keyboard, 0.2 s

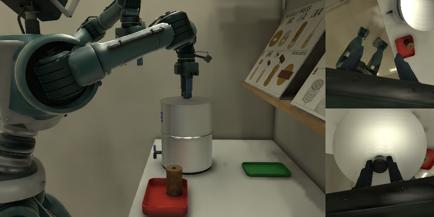R 88 159 1047, 0 100 0, 36 0 -93, 31. L -113 33 1004, 0 100 1, 79 1 -61, 69. Base. Camera 448, 0 20 98, 100 2 0

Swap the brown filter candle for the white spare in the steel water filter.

R> f1 z39
